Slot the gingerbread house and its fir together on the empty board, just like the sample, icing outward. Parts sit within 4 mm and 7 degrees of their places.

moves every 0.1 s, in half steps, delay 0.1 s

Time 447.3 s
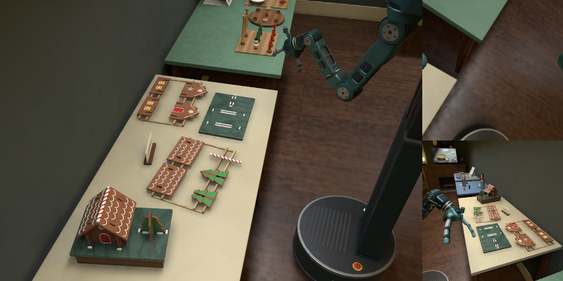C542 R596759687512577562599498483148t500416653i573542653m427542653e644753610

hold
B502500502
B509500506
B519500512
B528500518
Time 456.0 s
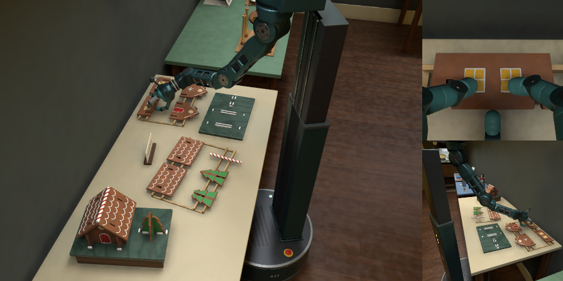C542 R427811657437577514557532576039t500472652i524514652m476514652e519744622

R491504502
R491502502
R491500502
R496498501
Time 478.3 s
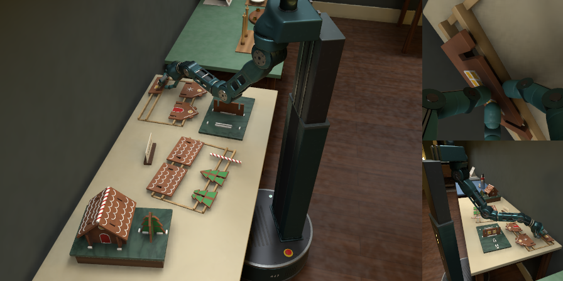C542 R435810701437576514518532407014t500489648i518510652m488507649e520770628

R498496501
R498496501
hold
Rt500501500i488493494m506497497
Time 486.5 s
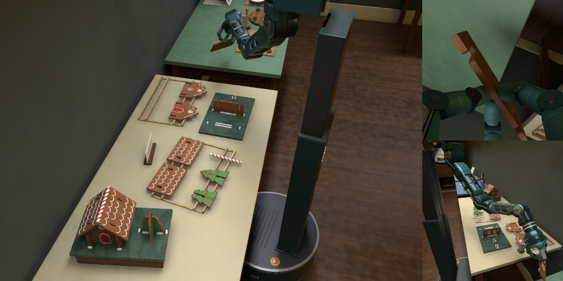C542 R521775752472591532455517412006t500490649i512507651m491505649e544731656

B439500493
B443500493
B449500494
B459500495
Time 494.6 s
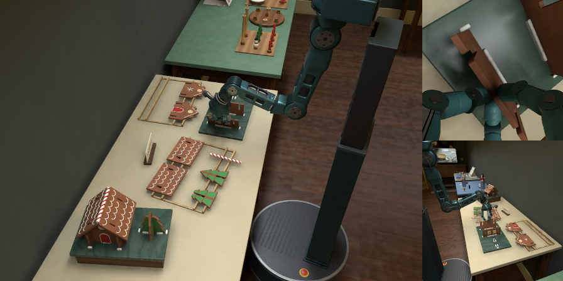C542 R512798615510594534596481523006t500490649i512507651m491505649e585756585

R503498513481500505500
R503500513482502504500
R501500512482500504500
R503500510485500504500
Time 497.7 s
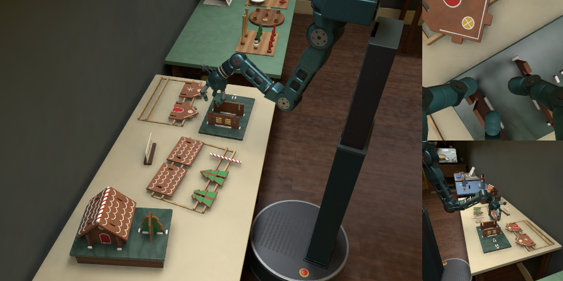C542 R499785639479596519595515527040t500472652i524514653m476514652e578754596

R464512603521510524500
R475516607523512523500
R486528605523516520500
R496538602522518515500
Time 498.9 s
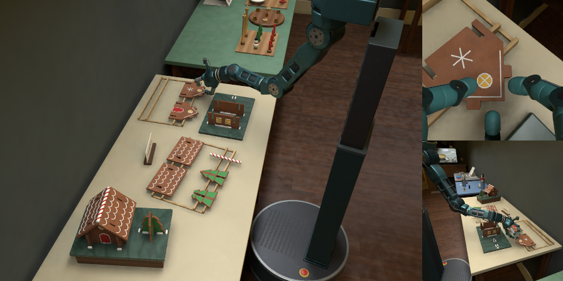C542 R490801685466577554594532513040t500472652i524514653m476514652e571748610

hold
R498514501
R497528505
R495536509498500501500
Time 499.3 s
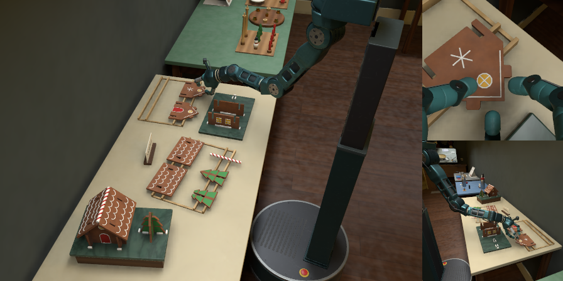C542 R490802685466577555594531514040t500472652i524514653m476514652e571748610

R493536511
R493530508
R495520507
R496512508
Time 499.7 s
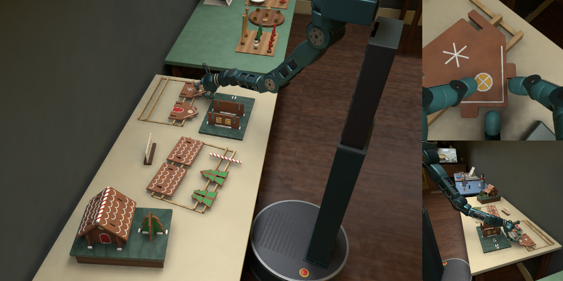C542 R489810687466577554594532513040t500472652i524514653m476514652e567745614

R496506508
R495502509
R493502511m499500501
R493502511
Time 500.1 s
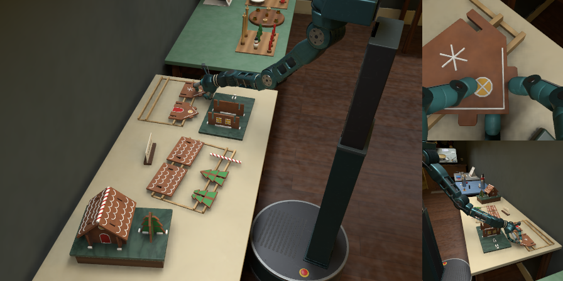C542 R488811688466577554594532513039t500472652i524514653m476514652e564742618

R495502509
R497498505504500499500m498501501
R498494501506500498500t500503500i497498500m501499501
R499492498505500496500t500508500i492496500m506496500
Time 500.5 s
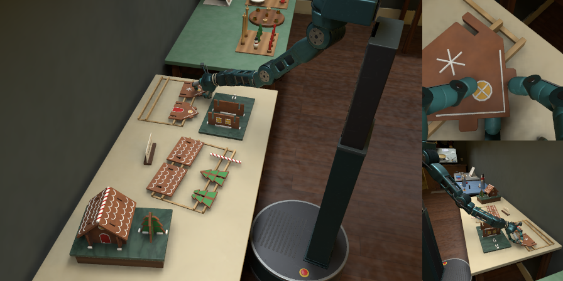C542 R487811690466576555594532514039t500472652i524514653m477514652e562739620

R499492498505500496500t500512500i489494500m511494500
R497492500508500497500t500512500i489494500m511493500
R499492498508500497500t500501499i497498498m504498498
R499494498505498496500t500502497i495497495m507496494
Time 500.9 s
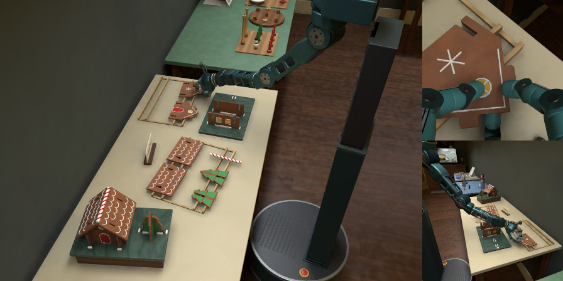C542 R486809690468575558595529515022t500482653i516509654m482511654e563741618

R499496498505498496500t500502497i494497495m508496494
R499494498505498496500
R498494497505500496500
R498496497503500498500t500501500i495497498m505497498
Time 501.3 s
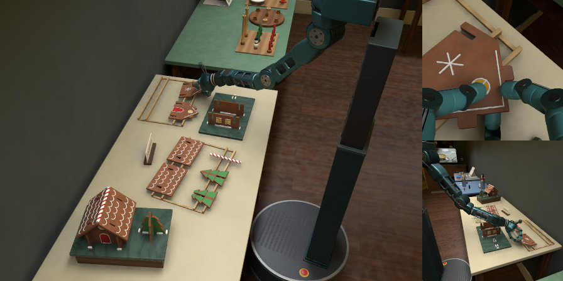C542 R486808690470573561595525517019t500483651i516509651m484509652e563742616

R499498498503500498500
hold
Rt500499500i497498498m503498498
hold
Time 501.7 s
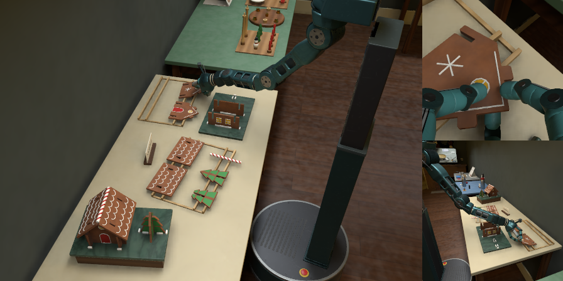C542 R486807690471572563596523518018t500484651i516509651m484509651e563742615

hold
hold
R500498500
hold
R500500500
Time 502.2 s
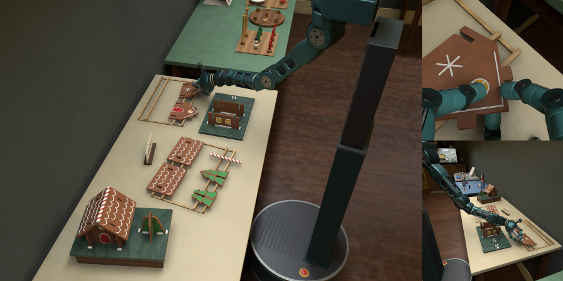C542 R486807690471572563596523518019t500483651i516509651m484509651e563742615

Rt500501499i496498498m504498498
Ri495497498m505497498
Rt500501500
Rt500501500
R500498500502500499500t500503499i493496496m508496496
R499494498505498496500t500504498i491495495m509495495
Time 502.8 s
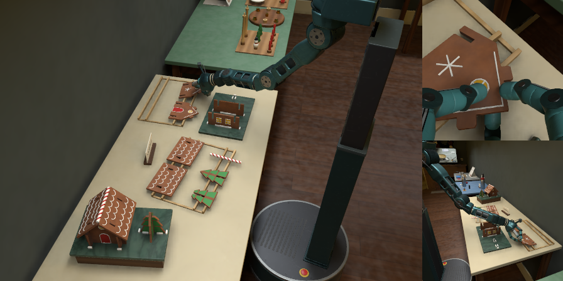C542 R486807690471572563596523518018t500484650i515509651m484509651e563742615

R496490498508496494500
R495486497514496492500t500503499i491495496m509495496
R492482496517494489500t500500501i495497498m506497498
R492480496517492489500
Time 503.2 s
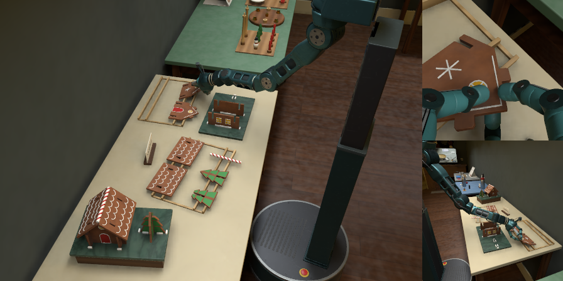C542 R485805690473568568596517522013t500487649i513508650m486508650e563743614

R492480499517492489500
R492482496516492488500t500501500i494497498m506497498
R492484496514492489500
R493486498512494493500t500502500i494496498
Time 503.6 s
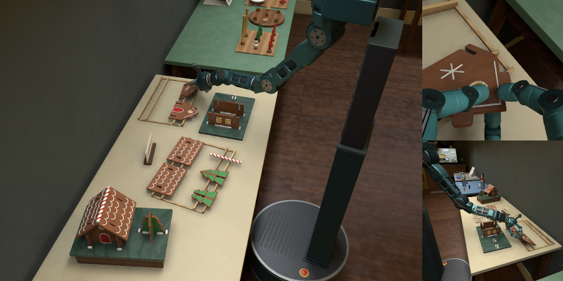C542 R483800689474562574596505529012t500487650i513507650m487507650e563744612

R496490498508496497500t500502499i493496497m506496497
R499494498503498498500t500503499m507496497
R500498500i493496496
Ri492496496m508496496
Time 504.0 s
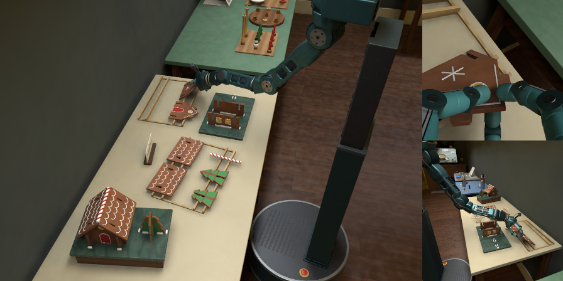C542 R483799689474559577595501532010t500488650i512507651m488507650e563744611

hold
R498498501502498499500t500502499i491495496m508495496
R497492500505494496500
R494484499508492494500i491495495m509495496
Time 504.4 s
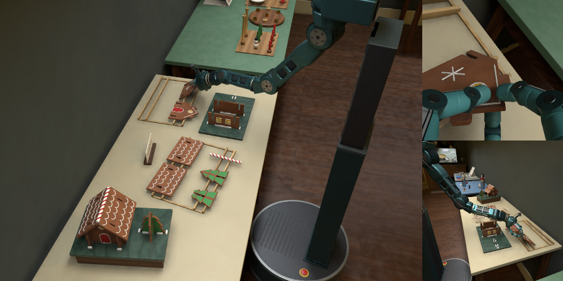C542 R482798689474558577595500533010t500488650i512507651m488507650e563744611

R489476499510488490500t500503499
R484466500512486486500
R484462502509488483500t500504499i491495495m510495496
R484462502502492480500m510495495
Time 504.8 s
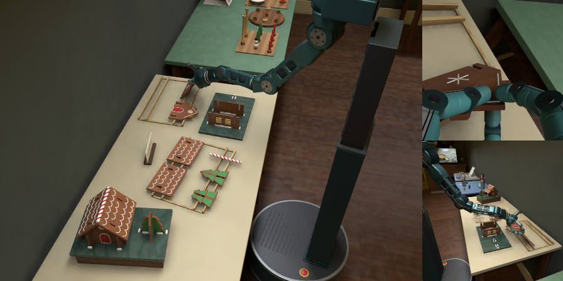C542 R480793689472555579591489541008t500489650i511506651m488507650e563744611

R482462504498496478500t500501500i494497497m508496497
R482462504496498475500i495498497
R482464504493500475500t500502499i493497497m508496496
R482466504494500477500t500503498i492496496m510495495
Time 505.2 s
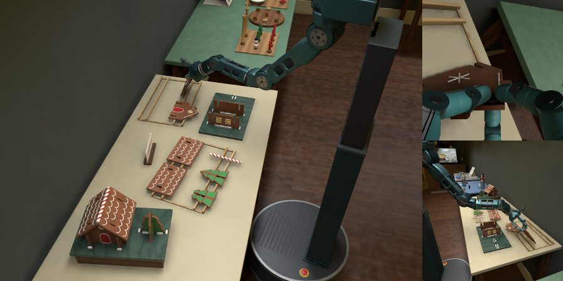C542 R477785690479560577586474544008t500489651i511506651m488507651e558740613

R487474503496500482500t500504497i491496495m510494494
R491482502497500490500i491496495
Rt500503498i491496495
Ri491496495
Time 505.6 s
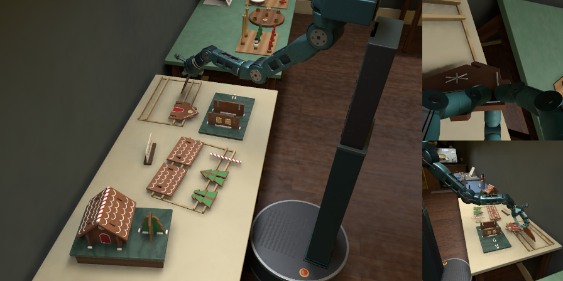C542 R474780690486564575583466544007t500489650i510506651m488507651e551734616

Ri491496495
Ri491496495
R499498496500500497500i491496495
R495492481t500503499i491497495
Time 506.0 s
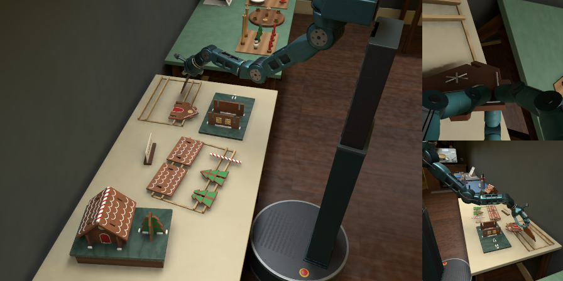C542 R474780690486564575583466544007t500489650i510506651m488507651e551734616

R490484462499500496500i491497495
R486480434497500490500i491497496
R483478414496500485500i491497495
R482482397498502481500i491497495
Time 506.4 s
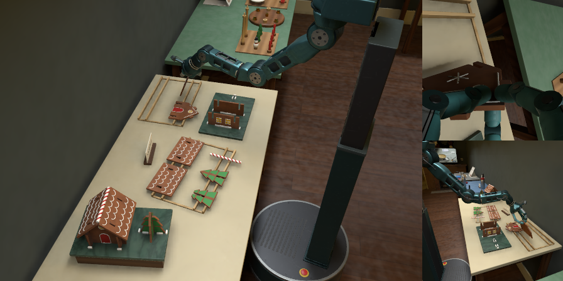C542 R472777680490566574581462545007t500489650i510506651m488507651e549735612

R483488388498502478500i491497495
R486490386497502480500i491497495
R489492386495502481500i491497495
R494494385494502482500i491497495
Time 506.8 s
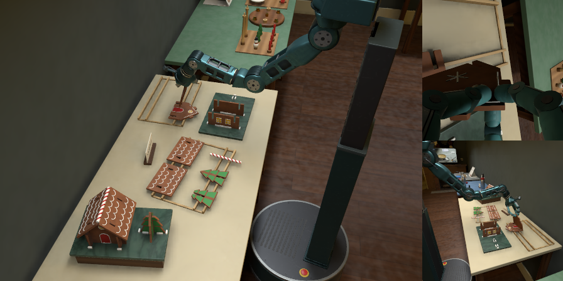C542 R469774656500568573575451545007t500489650i510506651m488507651e545735602

R496494386492500483500i491497495
R499496386492500486500i491497495
R502498386492500486500i491498495
R504500385492498483500i491498495
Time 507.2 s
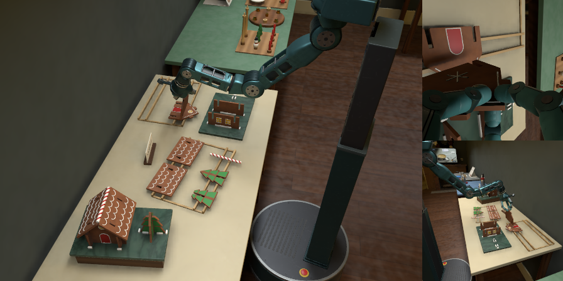C542 R469774631508572569569446548007t500489650i510506650m488507651e541734591

R505500387495498484500i491498495
R506500385498498484500i492498496
R508500384500498484500i492498496
R511498385502498483500i492498496
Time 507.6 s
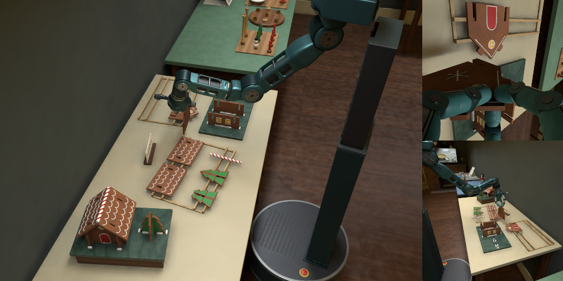C542 R471774606516572568561439551007t500489650i510506650m488507651e538732581

R513498388503498485500i492498496m510494494
R512496396500498487500t499503498i492498496
R512496409500498490500t499503498i492498496m510493494
R511498433498498494500t499503498i492498496
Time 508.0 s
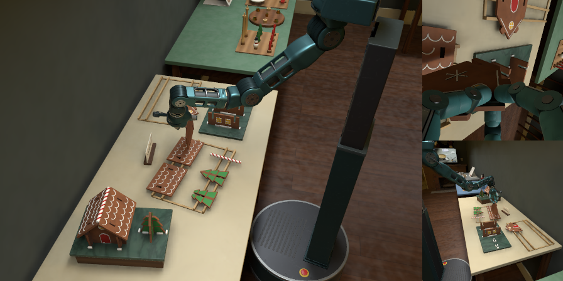C542 R473773583522569569553432550007t500489650i510506650m488507651e535727568

R508498458496500495500t499503499i492499496m511493494
R504498482t499503499i492499496m511493494
Rt499503499i492499496m511493494
Rt499503498i492499496m511493494
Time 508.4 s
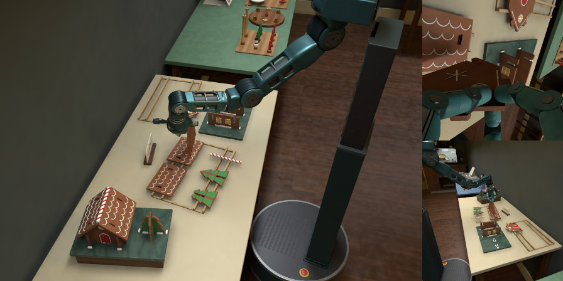C542 R475773575524569568551431551007t500489650i510506650m488507651e534724563

R500500500i492499497m511493494
Rt499503499i492499497m511493494 B499500500
Rt499503499i492499497m511493494 B493500498
Rt499503499i492499496m511493494 B483500494
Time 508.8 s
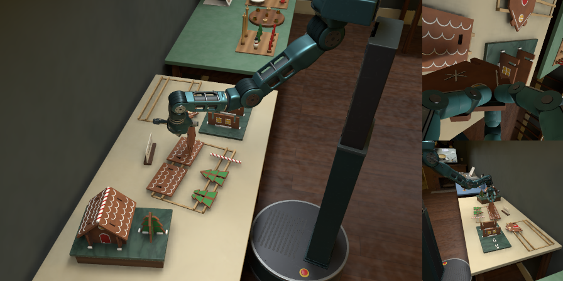C542 R475773575524569568551431552007t500489650i510506651m488507651e534724563

Rt499503498i492499496m511493493 B471500490
Rt499503498i492499496m511493493 B461501487
Rt499503498i492499496m511493493 B453501484
Rt499503499i492499496m510493494 B445501483
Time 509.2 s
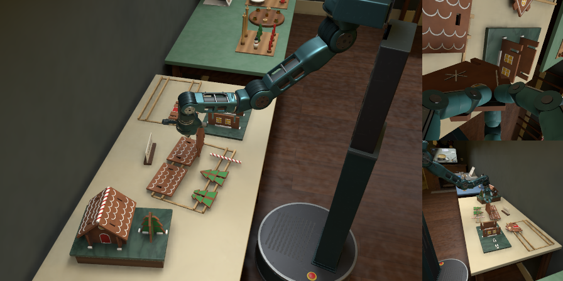C542 R487773574526569567553431550007t500489650i510506650m488507650e543724560

Rt499503499i492499496m510493494 B439501482
Rt499503499i492499497m511493494 B435501479
R503498500t499503499i492499497m511493494 B433501478
Rt499503499i492500497m511493494 B432501478
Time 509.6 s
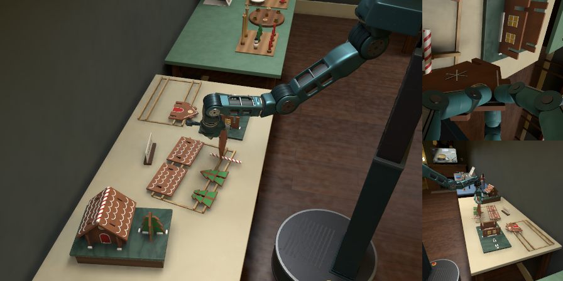C542 R511773569530569566556431547007t500489650i510506651m488507651e566724553

Rt499503498i492499496m512492493 B433501479
Rt499503498i492500496m512492493 B437501480
Rt499503498i492500496m511493493 B442501481
R494502499t499502499i492500497m511493494 B448501483
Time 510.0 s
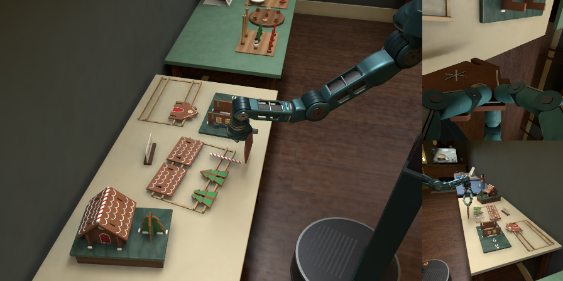C542 R537772564534569564559432543007t500489650i510506650m488507651e591724544

Rt499502499i492500497m511493494 B456501486
Rt499503499i492500497m511493494 B465501490
Rt499503498i492500496m512492493 B476501493
Rt499503499i492500497m512492493 B487500497
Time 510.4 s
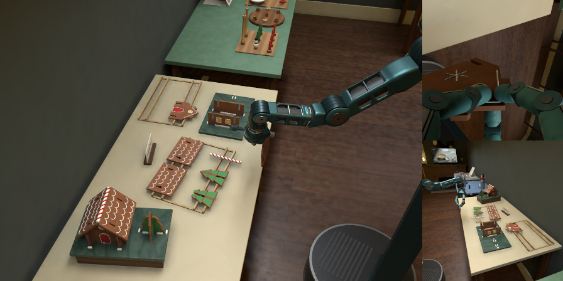C542 R553772559536569563560432541007t500489650i510506651m488507651e607724537

Rt499502499i492500497m511493494 B497500498
Rt499502499i492500497m511493494 B504500490
Rt499503498i492500496m511492493 B509500477
R499500506t499503499i492500497m512492493 B514500462
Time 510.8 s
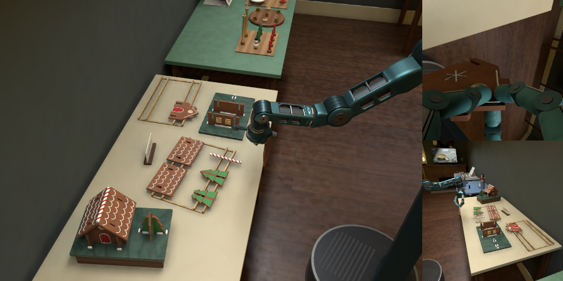C542 R554773562538569562561431539007t500489650i510506651m488507651e609724537

Rt499502499i492500497m511492493 B518500451
Rt499502499i493500497 B521499440
R501502504t499503498i492500496m511492493 B524499432
Rt499503499i492500497m511492494 B526498427
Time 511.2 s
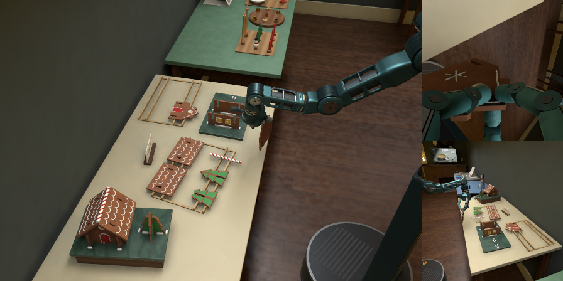C542 R554773588547569555566431530007t500489650i510506651m488507651e605724553

Rt499502499i493501497m511492494 B527498424
Rt499502499i493501497m511492494 B528498422
Rt499502499i493501497m511492493 B528498425
Rt499503499i493501497m511492493 B527498428
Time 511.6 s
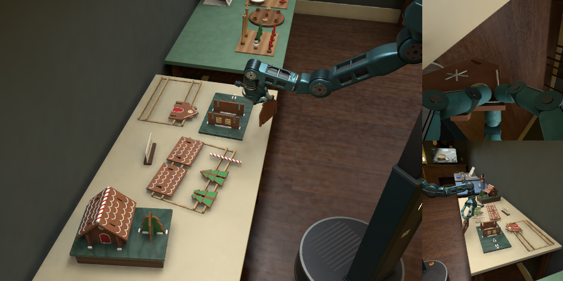C542 R562773626558569543571431514007t500489650i510506651m488507651e604724579

Rt499503499i493501497m511492493 B524498433
Rt499503498i493501497m511492493 B521499441
Rt499502498i492501497m511493493 B517499452
Rt499502498i492501497m511493493 B514499464
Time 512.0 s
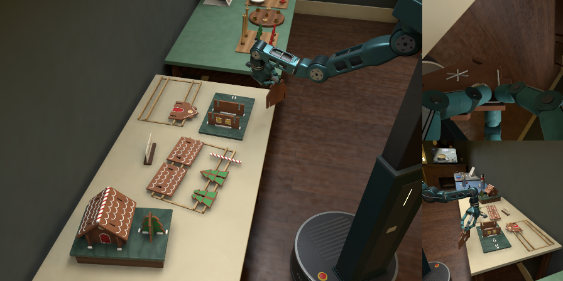C542 R575773656565569531573431500007t500489650i510506650m488507651e608724603

R499496496t499502499i493501497m510493494 B509500476
Rt499502499i493501497m510493494 B504500490
R496498495t499502499i493501497m511493493 B505500501
Rt499503499i493501497m511492493 B514500509
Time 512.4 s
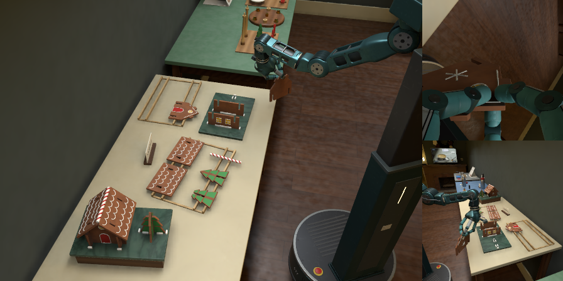C542 R581773665567569527573431496007t500489650i510506650m488507651e610724612

R499500498t499503499i493501497m511492493 B525500515
Rt499502499i493501498m510493494 B536500521
Rt499502499i493501498m510493494 B546501527
R496504508t499502499i492501498m510493494 B555501532
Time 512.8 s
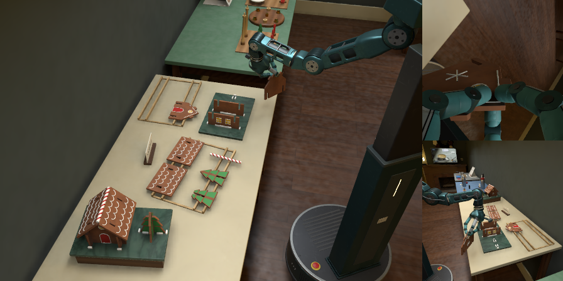C542 R572772670565569531573432499007t500489650i510506651m489507651e605724619

Rt499502499i492501497m511492493 B560502534
Rt499502499i492501497m511492493 B564502536
Rt499502499i492501497m511492494 B566502538
Rt499502499i493501497m510492494 B567502537
